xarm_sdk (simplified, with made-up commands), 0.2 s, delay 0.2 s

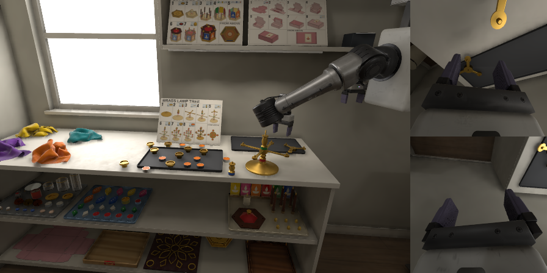R 453 -149 306, 0 0 -100, 1 100 0, 94. L 396 309 157, 0 0 -100, 81 59 0, 66. Base. Camera -707 966 570, 92 -19 -35, -19 -98 1
right.set_servo_cartesian([453.3, -149.0, 306.2, -179.8, -0.1, 179.5])
right.set_gripper_position(850)
left.set_servo_cartesian([395.8, 309.5, 156.7, -179.7, 0.0, 126.2])
left.set_gripper_position(600)
base.move(0.0, 0.0, 0.0)

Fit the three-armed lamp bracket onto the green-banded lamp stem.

right.set_servo_cartesian([453.5, -148.9, 305.9, -179.9, -0.1, 179.5])
left.set_servo_cartesian([418.3, 251.1, 110.0, -180.0, 0.3, 158.5])
base.move(0.0, 0.1, 0.0)
